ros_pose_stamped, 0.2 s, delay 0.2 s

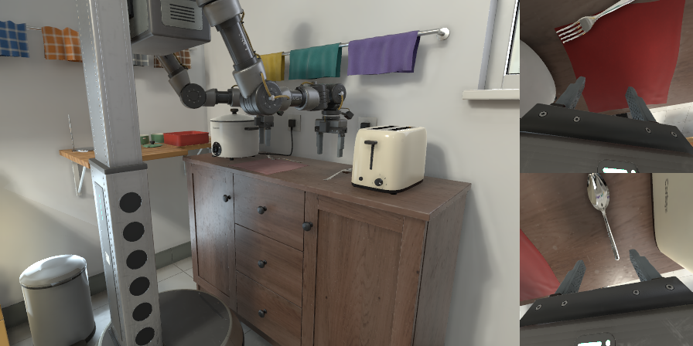R 545 -289 895, 0 0 -100, 1 -100 0, 80. L 532 69 899, -1 0 -100, -35 -94 0, 74. Base. Camera -359 -1004 1080, 61 76 -23, 78 -63 -1
right_pose: {position: {x: 0.5449, y: -0.2889, z: 0.8953}, orientation: {x: -1.000, y: -0.007, z: 0.001, w: 0.000}}
right_gripper: {position: 0.0800}
left_pose: {position: {x: 0.5321, y: 0.0688, z: 0.8990}, orientation: {x: -0.984, y: 0.180, z: 0.003, w: 0.000}}
left_gripper: {position: 0.0740}
base: {forward: 0.0000, left: 0.0000, turn_left: 0.000}

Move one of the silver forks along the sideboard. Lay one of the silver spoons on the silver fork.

right_pose: {position: {x: 0.5635, y: -0.2944, z: 0.8919}, orientation: {x: -1.000, y: -0.015, z: 0.002, w: 0.000}}
right_gripper: {position: 0.0608}
left_pose: {position: {x: 0.5596, y: 0.0572, z: 0.8983}, orientation: {x: -0.951, y: 0.310, z: 0.001, w: 0.001}}
left_gripper: {position: 0.0620}
